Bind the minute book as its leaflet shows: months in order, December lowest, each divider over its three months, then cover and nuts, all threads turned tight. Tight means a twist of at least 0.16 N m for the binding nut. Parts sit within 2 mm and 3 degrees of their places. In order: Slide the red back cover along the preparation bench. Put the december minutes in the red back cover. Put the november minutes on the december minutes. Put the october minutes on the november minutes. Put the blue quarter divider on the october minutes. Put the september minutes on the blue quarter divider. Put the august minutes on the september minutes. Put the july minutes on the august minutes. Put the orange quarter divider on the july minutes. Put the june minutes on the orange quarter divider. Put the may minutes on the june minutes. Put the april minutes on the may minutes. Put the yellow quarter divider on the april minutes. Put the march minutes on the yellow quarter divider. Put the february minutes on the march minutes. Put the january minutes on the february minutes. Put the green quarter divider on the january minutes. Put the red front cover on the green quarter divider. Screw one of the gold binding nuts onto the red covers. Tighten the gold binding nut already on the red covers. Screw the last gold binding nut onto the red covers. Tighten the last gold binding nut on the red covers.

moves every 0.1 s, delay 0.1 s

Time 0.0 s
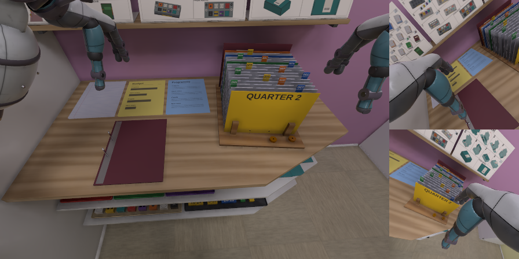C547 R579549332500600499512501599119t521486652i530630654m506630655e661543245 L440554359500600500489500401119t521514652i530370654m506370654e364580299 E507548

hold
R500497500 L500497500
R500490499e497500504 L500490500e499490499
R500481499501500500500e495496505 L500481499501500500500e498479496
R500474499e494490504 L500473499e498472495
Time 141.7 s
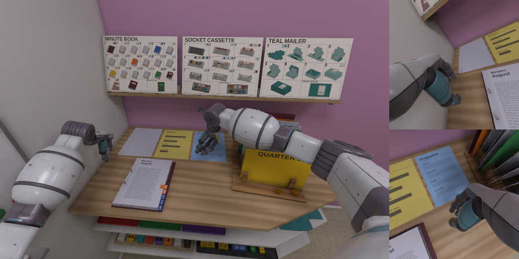C533 R511645430450585484565549558015t521540653i534575654m509576654e602583341 L387640410499600505526506403052t521478653i530406654m506406654e389612270 E474534

R544479531511480486500e512480501
R544478531511480486500e513481500
R544482530511480486500e513483499
R543480530511480486500e514483497
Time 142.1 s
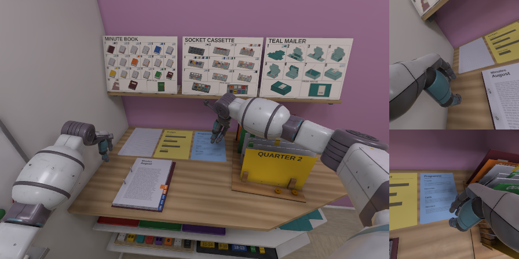C533 R529638442470594485554530579015t521540653i534575654m509576654e607575341 L387641410499600505526505403052t521478653i530406654m506406654e389613270 E474534

R543478530511480487500e514483496
R544482528511481487500
R542484525510483488500
R539488521509485489500
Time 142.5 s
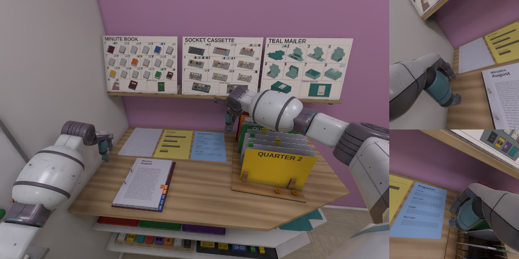C533 R548630454492599494532508594015t521540653i534575654m509576654e613569339 L387640410499600505526506403052t521478653i530406654m506406654e389612271 E474534

R532493514506489492500
R524497508504493496500
R512499504502497498500
R505500501
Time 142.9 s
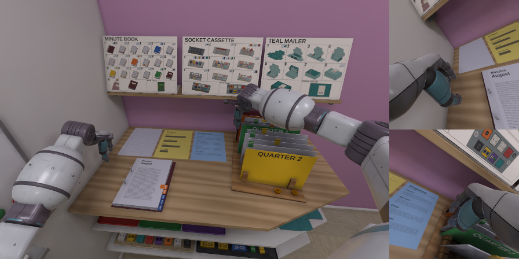C533 R558628459500600500521500598015t521540653i534575654m509576654e617568337 L387640410499600506526506403052t521478653i530406654m506406654e389612271 E474534

R500500500
hold
hold
R503500499501500501500
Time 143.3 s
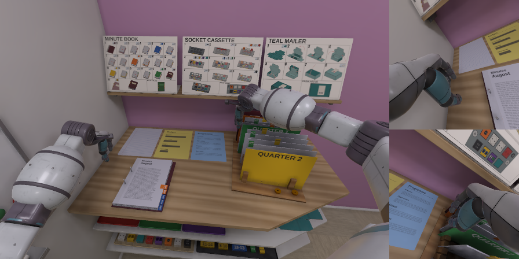C533 R559628459501600500521500598015t521540653i534575654m509576654e617568337 L387640410499600506526506403052t521478653i530406654m506406654e389612271 E474534

R506501497
R510501497
R511500497
R512499498
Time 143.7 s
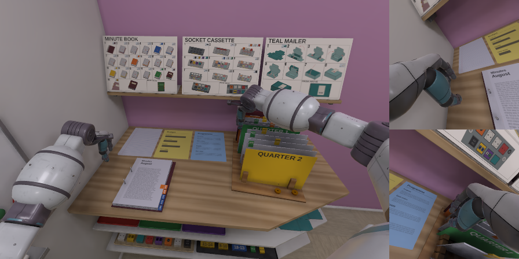C533 R563628458500600501521499598015t521540653i534575654m509576654e620567334 L387640411499600506526506403052t521478653i530406654m506406654e389612271 E474534

R511500498
hold
R502500499m499499500
Rt501500500
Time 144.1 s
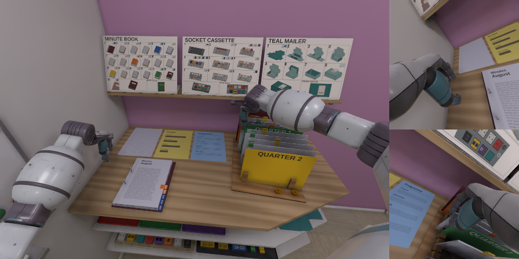C533 R565628457500600501521499598014t522540653i534575654m509575654e622566333 L387640410499600505526506403052t521478653i530406654m506406654e389612270 E474534

R501500500
hold
hold
Rt499500500
R501501500
Rm501500500
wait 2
Rt500503500i500498500m500497500
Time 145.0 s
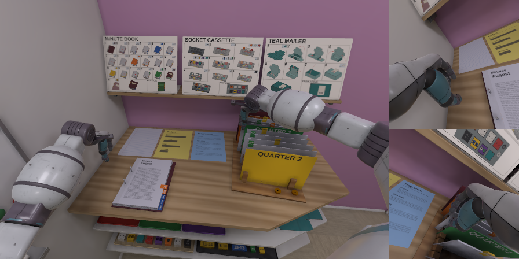C533 R565629457500600501521500598014t522541653i534575654m509575654e622566333 L387640410499600506526506403052t521478653i530406654m506406654e389612271 E474534

Rt500504500i500496500m500495500
R501500500t500504500
Rt499504500i500496500m500495500
Rt499504500i500496500m500495500
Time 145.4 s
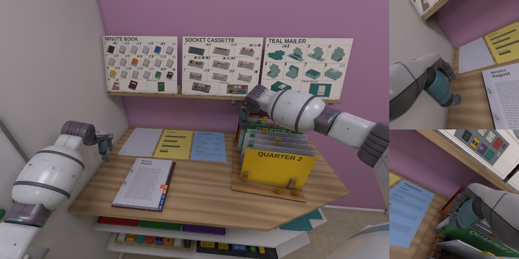C533 R566629457500600501521499598005t522545653i534571654m510569655e622566333 L387640410499600506526506403052t521478653i530406654m506406654e389612271 E474534

Rt499504500i500496500m500495500
Rt499505500i500495500m500496500
Rt499501499i500499500m499499499
Rt500511496i499497498m499495497
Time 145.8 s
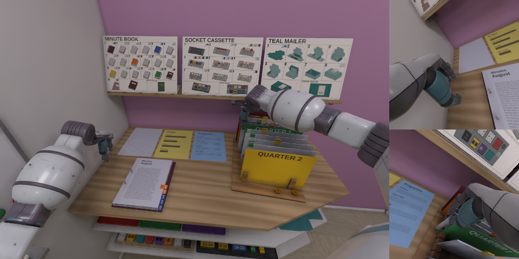C533 R566628457500600501521499598000t522546654i534567655m510567655e622566333 L387640411499600506526506403052t521478653i530406654m506406654e389612271 E474534

Rt502521491i498493496m498490494
Rt503528488i497489495m498487493
Rt503526489
Rt503525490m499487493
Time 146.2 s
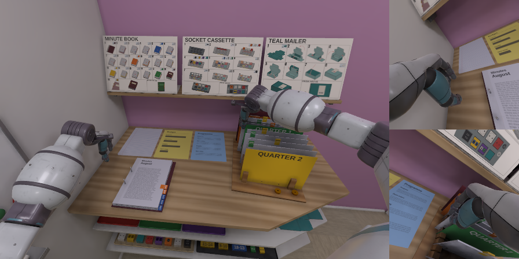C533 R565629457500600501521499598000t521549652i532566653m508567654e622566333 L387640410499600506526506403052t521478653i530406654m506406654e389612271 E474534

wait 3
R489499502
R477498505e486501511
R464498508
R457498509
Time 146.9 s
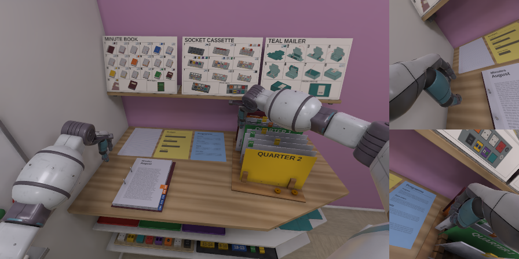C533 R559628459500600501521500598000t521549652i532566653m508567654e617567337 L387640411499600506526506403052t521478653i530406654m506406654e388612271 E474534

R452500509
R454499510
R458499509
R465500507t502522492i499491497m500488494
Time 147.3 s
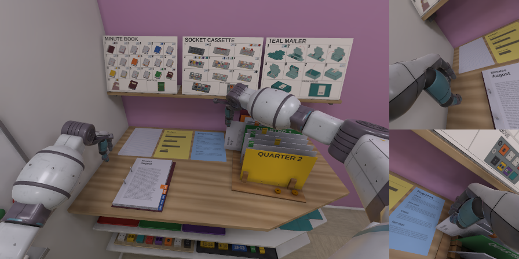C533 R539628463500600500521500598000t521549652i532566653m508566654e604571344 L387640410499600505526506403052t521478653i530406654m506406654e389612270 E474534

R479499504500500500500t501516494i499493497m500490495
R493499501
Rt502519493i498492497m499489495
Rt501517494i499494498m499490496
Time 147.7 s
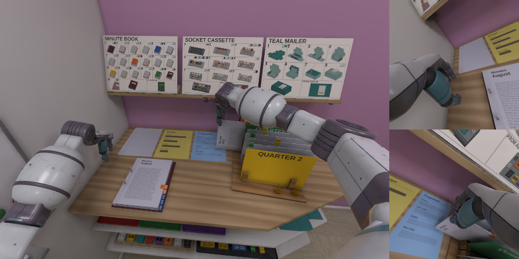C533 R533628464500600500521500598000t521549653i533566653m509566654e600572346 L387640410499600506526506403052t521478653i530406654m506406654e389612270 E474534

Rt501513495i499495498m499493496
R500501500t500504499i500498499m499497499
R500502500t499500500i500500499m500500499
Rt500499500i500501500m500501500
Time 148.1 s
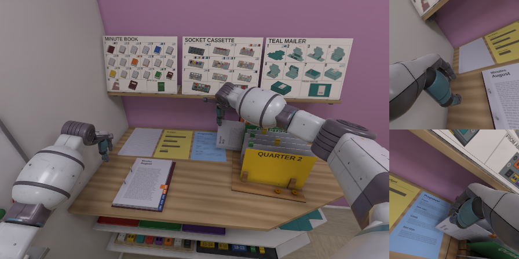C533 R533628464500600500521500598000t522548653i533567654m509567654e600572346 L387640410499600505526506403052t521478653i530406654m506406654e389612270 E474534

R500501500
R500500500t500500499i500501500m500501500
R500499500t500498500i500503500m500503500
R500498500t500494500i500507501m500508500
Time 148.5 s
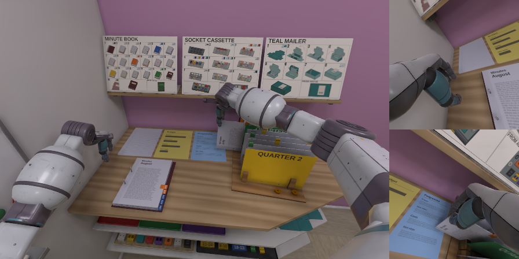C533 R533629464500600500521500598002t522546653i533568654m509569655e599572346 L387640410499600506526506403052t521478653i530406654m506406654e389612271 E474534

R502498499m500507500e504495500
R513498496503500500500t500497500m500504500
R527498493505500499500t500499500
R541498490508500498500
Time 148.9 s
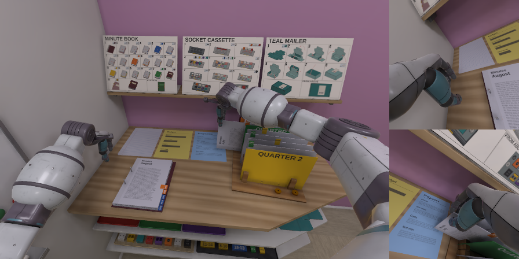C533 R537628463500600503521497598014t521541653i533575655m509576654e606570343 L387641410499600505526505403052t521478653i530406654m506406654e389612270 E474534

R547498487509500498500
R544499487508500499500
R534498491506500499500
R518499496504500499500
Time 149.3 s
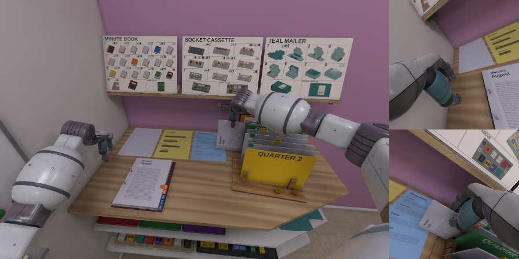C533 R555627459503599515521485597014t521541653i533575655m509575654e621568334 L387640410499600506526506403052t521478653i530406654m506406654e388612271 E474534

R505501499
hold
hold
Rt500501500i500498500m500498500
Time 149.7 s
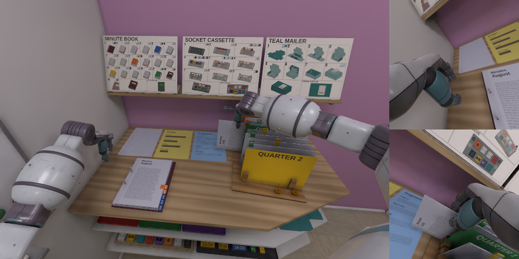C533 R558627458504598517521482596014t521541653i533575655m509575654e623567332 L387640410499600505526506403052t521478653i530406654m506406654e389612270 E474534

Rt500504500i500495500m500495500
hold
Rt500504500i500495500m500495500
Rt500503500i500495500m500495500
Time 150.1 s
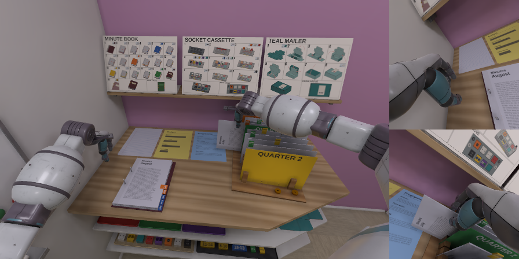C533 R558627458503598517521482596006t522544653i533570655m509571654e622567332 L387640410499600506526506403052t521478653i530406654m506406654e389612270 E474534

Rt500503500i500495500m500495500
Rt500503501i500496500m500495500
Rt500503499i500497499m499498499
Rt501514495i499493497m499494496
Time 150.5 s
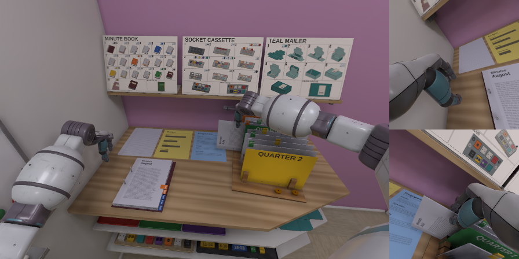C533 R558626458503598517521482596000t522546654i534567655m510567655e622567332 L387640410499600506526506403052t521478653i530406654m506406654e389612270 E474534

Rt503524490i497488495m498489494
Rt503526489i497487494m499488493
Rt503526489i497486494m499487493
hold
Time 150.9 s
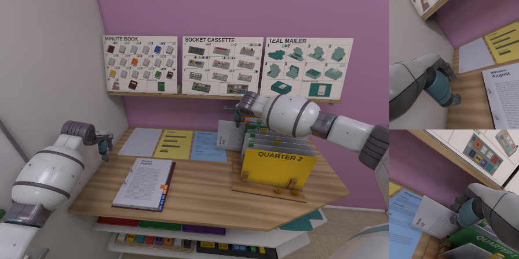C533 R558627458504598517521483596000t522548652i534565654m509566654e622567332 L387640410499600505526506403052t521478653i530406654m506406654e389612270 E474534

hold
hold
R500499500
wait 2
R491495501
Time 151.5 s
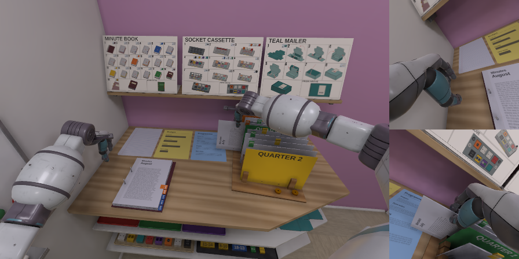C533 R558626458504598517521483596000t522548653i535565654m510566654e622567332 L387640410499600506526506403052t521478653i530406654m506406654e389612270 E474534

R481491503500499500500
R466490505e480502515
R454492507e471504520
R443493510500499500500
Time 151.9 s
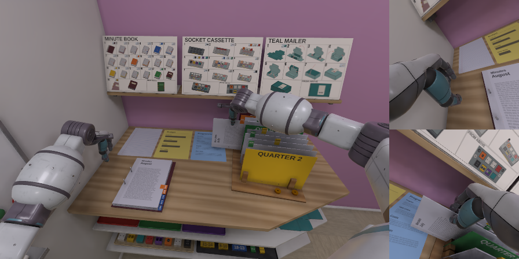C533 R545623460503598517520483596000t522548653i535565654m510566654e615569338 L387640410498600506526506403052t521478653i530406654m506406654e389612271 E474534

R436495511
R434496511500499500500
R435496510e451507523
R437493507500499501500e452503521
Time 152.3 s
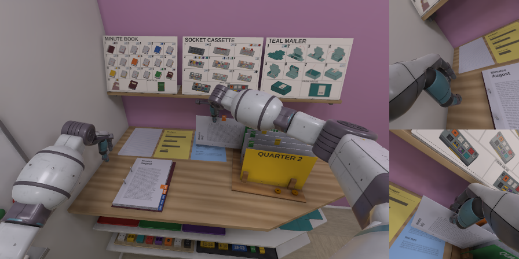C533 R518621465502599516519483597000t522548653i535565654m510566654e595573348 L387640410499600505526506403052t521478653i530406654m506406654e389612270 E474534

R441491502499501502500e455501517
R447485492496504505500e463499513
R454481481493506508500e473498509
R463478471491509512500e485499505
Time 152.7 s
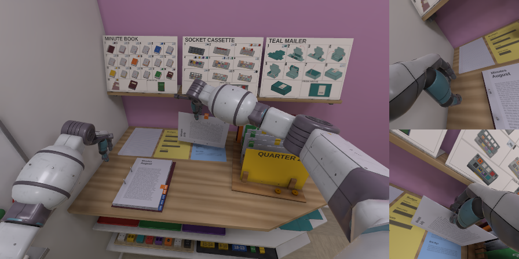C533 R495616462496599511524491597000t522548652i535565654m511566654e579573354 L387640410499600505526505403052t521478653i530406654m506406654e389612270 E474534

R471477466488511515500t504526489e492499502
R480483467486512517500
R485491471485513518500
R489501475485513518500
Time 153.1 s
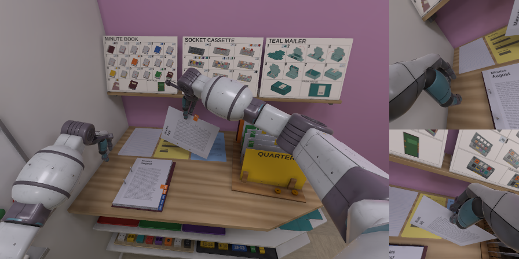C533 R484609448473596496540515590000t522548652i535565654m511566654e577574355 L387640411499600506526506403052t521478653i530406654m506406654e389612271 E474534

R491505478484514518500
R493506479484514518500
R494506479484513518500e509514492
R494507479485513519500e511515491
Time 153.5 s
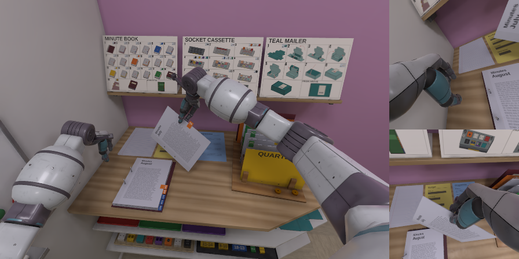C533 R479611438447583485549545575000t522548653i535565654m511566654e580580351 L387640410499600505526506403052t521478653i530406654m506406654e389612270 E474534

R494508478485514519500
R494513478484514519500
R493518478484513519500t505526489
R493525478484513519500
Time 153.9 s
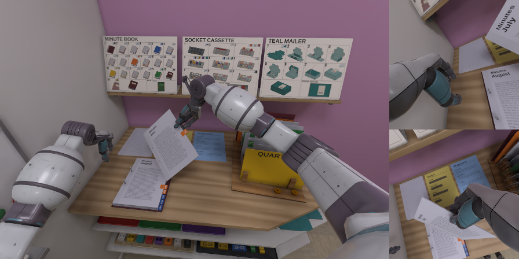C533 R474616428421559482545575549000t522548653i535565654m511566654e584590346 L387640410499600505526506403052t521478653i530406654m506406654e389612270 E474534

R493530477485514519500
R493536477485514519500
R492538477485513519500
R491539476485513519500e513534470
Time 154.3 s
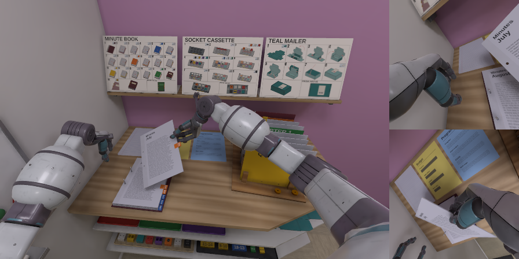C533 R470628419407536489532591526000t522548653i535565654m511566654e590605336 L387640410499600506526506403052t521478653i530406654m506406654e389612271 E474534

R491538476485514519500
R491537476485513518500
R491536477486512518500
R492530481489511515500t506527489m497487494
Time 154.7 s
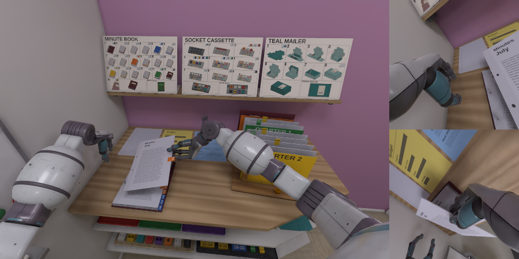C533 R466643410401510503510599502000t522548653i535564654m511566654e593619322 L387641411499600505526506403052t521478653i530406654m506406654e389612271 E474534

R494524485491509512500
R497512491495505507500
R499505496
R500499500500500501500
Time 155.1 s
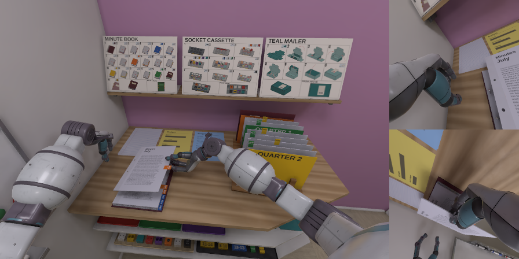C533 R465648407401500511499600493000t522547653i535564654m509566654e593625315 L387640411499600506526506403052t521478653i530406654m506406654e389612271 E474534

hold
R499502500
R496505500500499501500
R492509499500498502500
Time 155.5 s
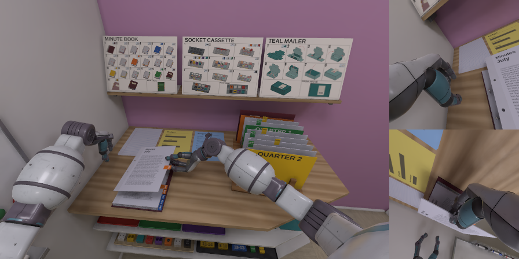C533 R463650407400499510498600493000t522547653i535564654m509566654e593626315 L387640411499600506526506403052t521478653i530406654m506406654e389612271 E474534

R489513499500498502500
R489514500500498502500
R489513499500498502500
R491512499500498502500
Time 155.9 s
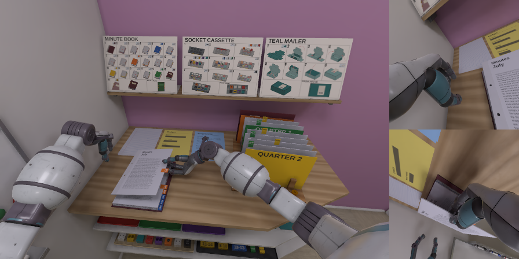C533 R459655406400497507496600493000t522547653i535564654m509566654e587629315 L387640411499600505526506403052t521478653i530406654m506406654e389612271 E474534

R495507499
hold
hold
hold
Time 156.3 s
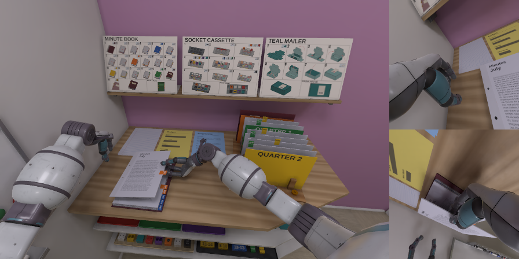C533 R458657406400496506495600493000t522547653i535564654m509566654e586630315 L387640411499600506526506403052t521478653i530406654m506406654e389612271 E474534

R500501500
R500503501501500500500t507528488m499488494
R500506500
R501508500
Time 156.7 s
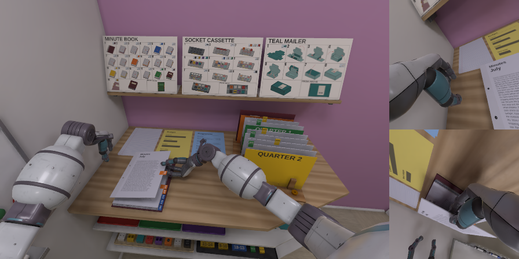C533 R458658406400496506496600494000t522547653i535564654m510566654e586630314 L387640411499600505526506403052t521478653i530406654m506406654e389612271 E474534

R501508500500500499500
R500506500500500497500
R499504500499500495500
R499503500499500494500
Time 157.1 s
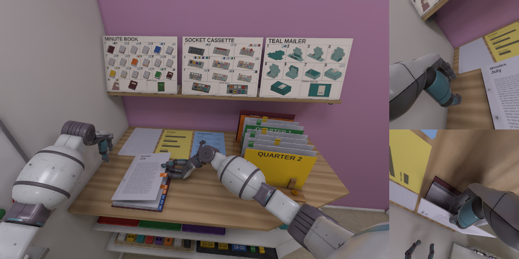C533 R458661406400502506501600494000t522547653i535564654m510566654e585630315 L387640411499600506526506403052t521478653i530406654m506406654e389612271 E474534

R499503500499500494500
R499503500499500495500
hold
hold
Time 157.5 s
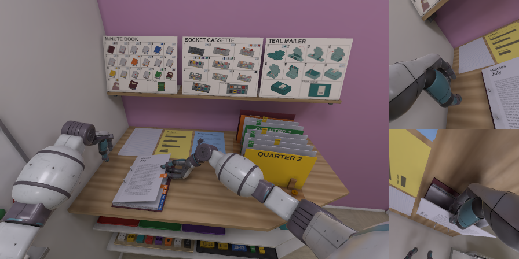C533 R458663406400507506507600493000t522547653i535564654m510566654e585628318 L387640411499600505526506403052t521478653i530406654m506406654e389612271 E474534

hold
hold
R500499500500500496500t505522492i497490496m498491496
R501497499499500491500t502507498i499497499m499497499
R501496499498500486500t500499500i500501500m500501500
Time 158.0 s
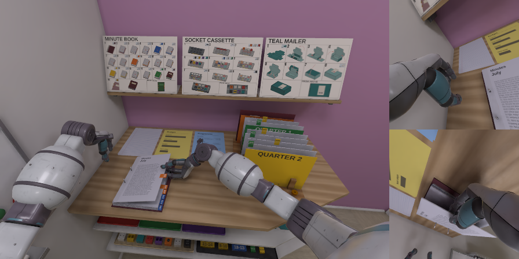C533 R458663406401511506511599493000t522547653i535564654m510566654e585626320 L387640411499600505526506403052t521478653i530406654m506406654e389612271 E474534

R502498499498500483500
R503500500498500482500t500499500i500501500
R504501500498500482500i500501500m500500499
R506501499498500484500t500497499i500503499m500502499e494484518
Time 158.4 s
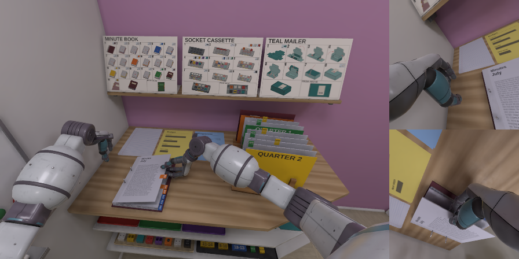C533 R459663406406535505534594490002t522545653i535566655m511568655e582620327 L387640411499600505526506403052t521478653i530406654m506406654e389612271 E474534

R509500498499499487500t500493499i501509499m500509499
R515498498500497490500t500494500i499508500m500509500
R521495500501495491500t500497501i500506501m499508500
R527491506502491490500t500501501i499502501m499501501
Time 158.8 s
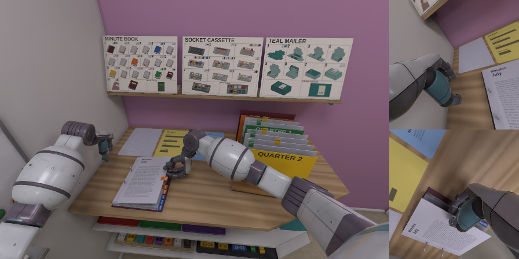C533 R466663405415552503552585491017t522539653i535575654m510577654e584614331 L387640410499600506526506403052t521478653i530406654m506406654e389612270 E474534

R530490512503486488500m499498500
R533488522504483486500i499500500
R534487530505481484500
R534486535505480483500
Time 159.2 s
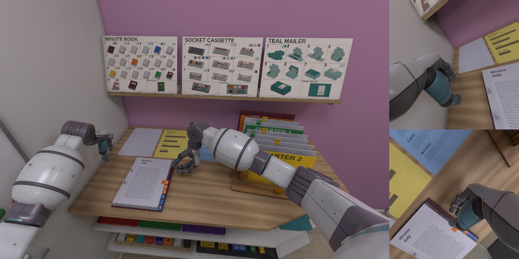C533 R478660411425565490565576506015t522541653i534576655m509576654e585604338 L387640410499600506526506403052t521478653i530406654m506406654e389612271 E474534

R534485537505480483500
R534485537505480483500e489469521
R534486537506480483500e490470519
R534486536506480483500e490473516
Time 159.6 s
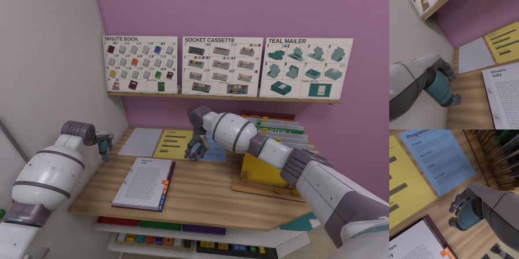C533 R496654427451583475575555536014t522541653i534576655m509575654e580592347 L387640410499600506526506403052t521478653i530406654m506406654e389612270 E474534

R534487535506480482500e490476514
R533486536507481482500e491477512
R533487536507481483500e493479510
R533487535506480483500e495480509
